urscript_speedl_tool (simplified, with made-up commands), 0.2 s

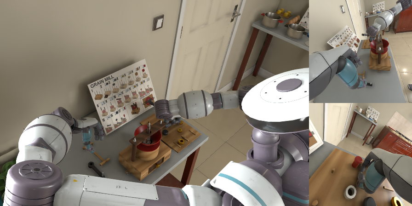R 230 1225 1242, 1 100 9, 80 -6 59, 0, tips 24 42 133, 27 72 135, 9 54 86. L -150 987 855, 29 95 -8, -28 0 -96, 56, tips 21 -20 153, 30 -97 155, 5 -96 155. Base. Camera 1992, 7 65 76, 99 -11 0

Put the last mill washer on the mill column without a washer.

right: speedl(in_tool([0.000, 0.000, 0.000, 0.00, 0.00, 0.00]), a=5)
right: rq_move(255)
right: set_thumb([0.000, 0.000, 0.000])
right: set_index([0.000, 0.000, 0.000])
right: set_middle([0.000, 0.002, -0.006])
left: speedl(in_tool([0.000, 0.000, 0.000, 0.00, 0.00, 0.00]), a=5)
left: rq_move(135)
left: set_thumb([0.000, 0.000, 0.000])
left: set_index([0.000, 0.000, 0.000])
left: set_middle([0.000, 0.000, 0.000])
set_base([0.000, 0.000, 0.00])
